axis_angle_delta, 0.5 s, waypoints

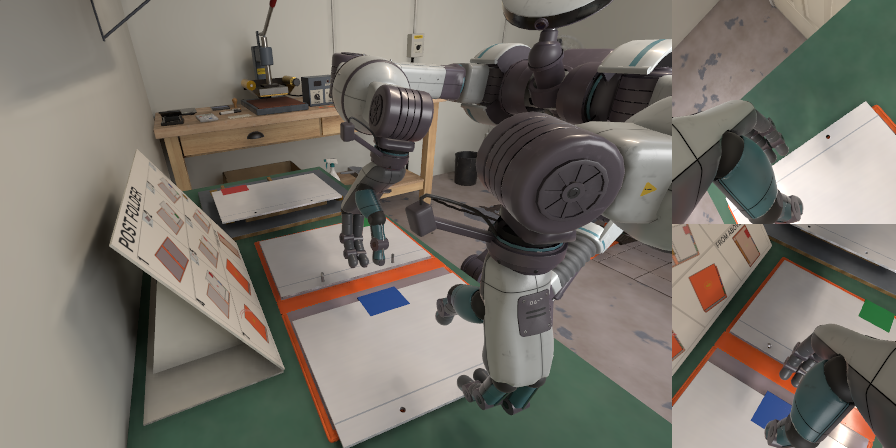R 783 168 88, 21 53 -82, 6 -85 -53, 60, tips 21 17 153, 30 98 155, 6 98 155. L 788 408 87, -12 -61 -78, -7 -78 62, 60, tips 22 -18 153, 30 -98 154, 6 -98 154. Base. Camera 1053 633 434, -37 -81 -46, -90 44 -5

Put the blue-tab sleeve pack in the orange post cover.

right position: 0.0 1.0 -4.2; rotation: 0.03 -0.01 -1.00 0.5; gripper: 4.3; thumb: 0.0 0.8 0.0; index: 0.0 -0.9 0.0; middle: 0.0 -0.9 0.0
left position: 0.5 1.0 -4.2; rotation: 0.06 0.02 -1.00 1.4; gripper: 4.5; thumb: 0.0 -0.7 0.0; index: 0.0 0.9 0.0; middle: 0.0 0.9 0.0
base: 0.0 0.0 0.0
